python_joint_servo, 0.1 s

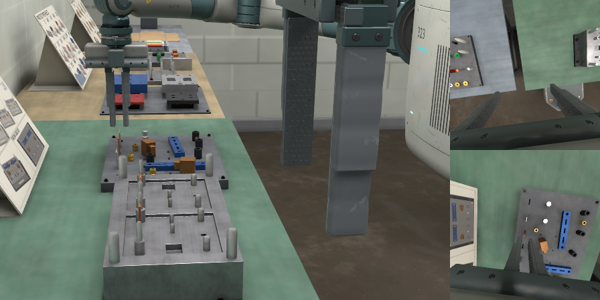R joints 91 60 -87 89 -89 94 -60, 625 -455 78, 0 1 -100, -100 1 0, 16. L joints 126 76 -95 107 -72 116 -145, 446 503 278, 0 0 -100, 0 -100 0, 128. Torso joints 664. Base. Camera 570 937 435, -12 -95 -29, -99 12 1
right.servo_j([1.589, 1.043, -1.516, 1.556, -1.555, 1.638, -1.048])
right.gripper.move(0.016)
left.servo_j([2.194, 1.334, -1.656, 1.875, -1.257, 2.018, -2.534])
left.gripper.move(0.128)
torso.move(0.664)
base.move(0.000, 0.000, 0.000)

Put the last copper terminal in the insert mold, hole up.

right.servo_j([1.561, 1.050, -1.522, 1.550, -1.576, 1.607, -1.061])
